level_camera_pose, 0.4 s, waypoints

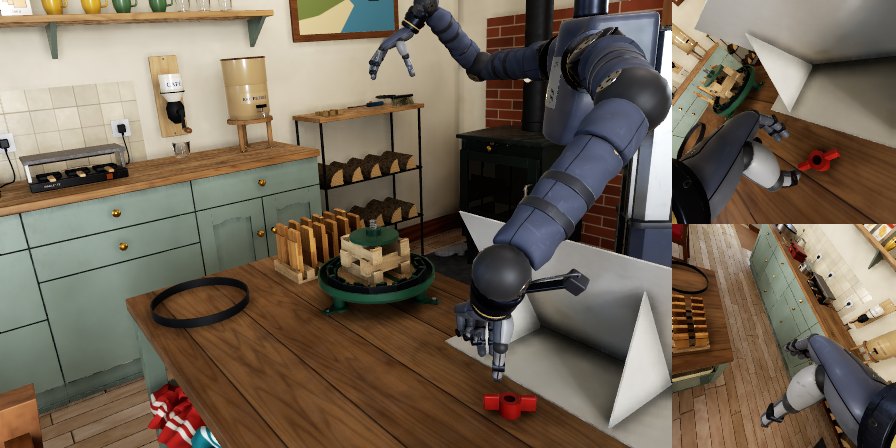R 168 65 1665, 0 100 0, -98 0 20, 96, tips 15 -12 123, 21 106 124, 4 106 125, -13 107 122, -28 104 102. L 212 473 725, 0 100 0, -6 0 -100, 53, tips 15 -13 124, 24 -80 125, 6 -81 126, -10 -40 66, -21 -39 60. Base. Camera 560, -2 30 95, 100 7 0
R542516666500600500402500520096t500500500i500500500m500500500r500500500l500500500 L553618431500600500494500400053t500500500i500500500m500500500r500500500l500500500 B500500500

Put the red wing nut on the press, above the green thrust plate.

L559624427500600499484499401053 B500500501
